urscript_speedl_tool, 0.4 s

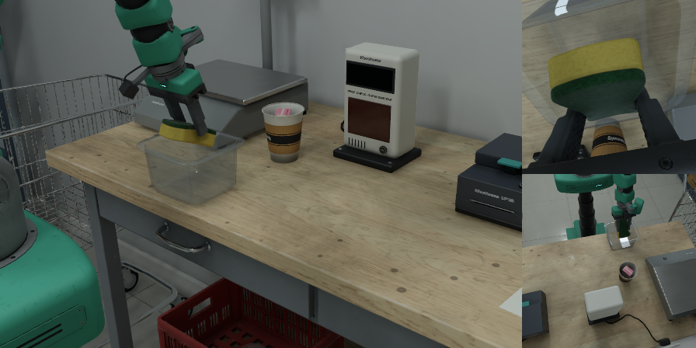R -152 427 1189, 21 95 24, -75 0 66, 47. Camera 561, -2 41 91, 100 4 0

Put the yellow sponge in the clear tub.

speedl(in_tool([0.043, -0.002, 0.165, 0.01, 0.01, 0.00]), a=5)
rq_move(148)
